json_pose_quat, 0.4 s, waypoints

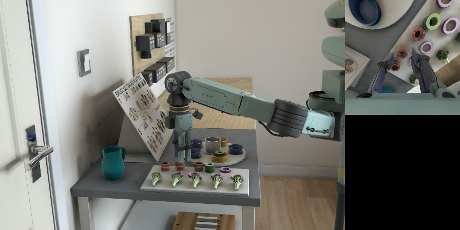R 736 118 65, 0 0 -100, -53 85 0, 44. Base. Camera 647 1368 545, 9 -96 -26, -100 -8 -3
{"arm": {"position": [0.736, 0.118, 0.065], "rotation": [0.000, -0.275, 0.961, 0.000], "gripper": 0.044}, "base": [0.000, 0.000, 0.000]}

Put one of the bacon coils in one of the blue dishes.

{"arm": {"position": [0.738, 0.118, 0.049], "rotation": [0.003, -0.276, 0.961, 0.001]}}
